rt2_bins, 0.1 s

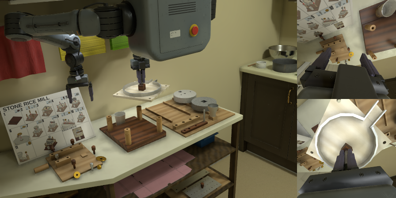R 335 -71 299, 0 -1 -100, -28 -96 0, 12. L 384 265 271, 0 0 -100, -48 -88 0, 94. Base. Camera -892 721 776, 77 -52 -37, -58 -81 -6

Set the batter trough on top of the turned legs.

0 125 137 129 128 128 156 255 128 128 128 128 128 128 0 128 128 128
